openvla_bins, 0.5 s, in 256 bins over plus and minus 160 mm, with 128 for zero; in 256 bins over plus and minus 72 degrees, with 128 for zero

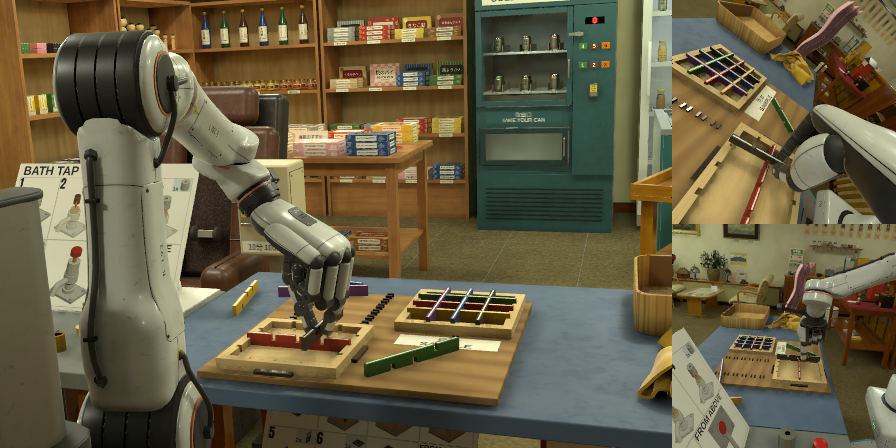R -24 147 1231, 3 98 21, 93 5 -37, 0, tips 22 52 176, 23 76 178, 7 60 90, -14 60 82, -31 58 74. Base. Camera 464, -5 -98 -21

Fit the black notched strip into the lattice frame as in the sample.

127 139 127 130 128 128 0 128 128 128 128 128 128 128 128 128 128 128 128 128 128 128 128 128 128
